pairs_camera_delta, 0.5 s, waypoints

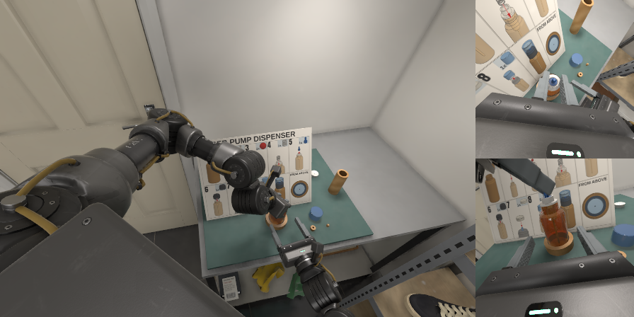R 159 224 697, -28 -60 75, 96 -21 20, 84. L 143 133 677, 54 16 83, 65 55 -53, 22. Base. Head 33 46. Camera 738, 0 -70 -72

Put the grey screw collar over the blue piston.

R: position x=+0 y=+0 z=+0 | L: position x=-50 y=-91 z=-31 rotation rx=-8.3 ry=-16.6 rz=-9.1 grip=+18 | base forward=+0 left=+0 turn_left=+0.0
